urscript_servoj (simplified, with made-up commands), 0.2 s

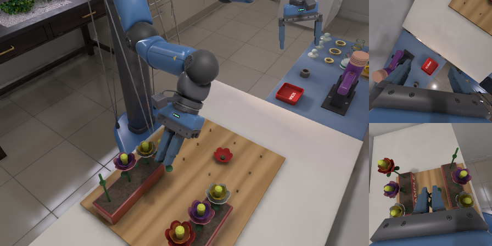R joints 23 25 85 -35 -94 -118, 536 -544 192, -1 -62 -79, -100 3 -1, 13. L joints -17 33 91 1 -106 131, 631 42 254, 29 -10 -95, -89 -40 -23, 94. Torso joints 742. Base. Camera 807 -846 711, -41 58 -71, 81 58 0
right: servoj([0.3934, 0.4365, 1.4891, -0.6145, -1.6355, -2.0632])
right: rq_move(220)
left: servoj([-0.3010, 0.5683, 1.5952, 0.0089, -1.8560, 2.2778])
left: rq_move(0)
set_torso([0.742])
set_base([0.000, 0.000, 0.0000])

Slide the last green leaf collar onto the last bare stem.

right: servoj([0.4552, 0.4636, 1.4705, -0.6392, -1.6899, -2.0022])
right: rq_move(228)
set_base([0.000, 0.000, -0.0001])
